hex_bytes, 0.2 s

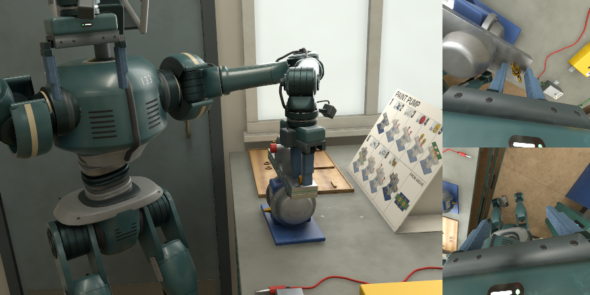R -236 133 783, 0 100 0, -80 0 -60, 110. L 155 379 918, 0 100 0, 37 0 -93, 34. Base. Camera 558, -2 31 95, 100 6 0

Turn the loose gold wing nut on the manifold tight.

800800800800800800000800800800800800800EB4800800800
